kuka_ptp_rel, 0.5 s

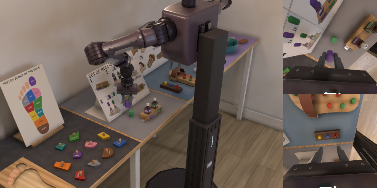R joints 87 79 -122 129 -52 -10 36, 284 -234 153, -3 26 -97, -99 -10 0, 46. L joints 71 63 -114 127 -63 -30 95, 263 235 108, -2 3 -100, -81 -59 0, 26. Torso joints 923. Base. Camera -953 1505 1196, 57 -65 -50, -75 -66 0

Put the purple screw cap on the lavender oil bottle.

R: PTP_REL {A1 0.10, A2 0.12, A3 0.04, A4 0.23, A5 -0.15, A6 -0.06, A7 0.11}
L: PTP_REL {A1 5.37, A2 -15.14, A3 -0.88, A4 12.79, A5 -9.83, A6 -0.83, A7 41.88}
L: GRIP(21.3)
